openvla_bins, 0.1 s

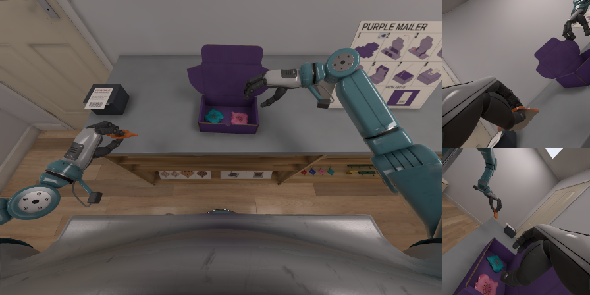R 115 -158 491, -47 34 82, -87 -32 -36, 52, tips 15 13 124, 22 80 125, 4 80 125. L -317 -36 458, 18 -28 94, -19 93 31, 3, tips 16 -37 123, 20 -54 125, 4 -56 124. Base. Head 0 63. Camera 1278, 0 -45 -89

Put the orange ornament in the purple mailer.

128 128 128 128 128 128 138 128 128 128 128 128 128 128 128 128 136 123 130 124 124 141 0 128 128 128 128 128 128 128 128 128 128 128 128 128 128
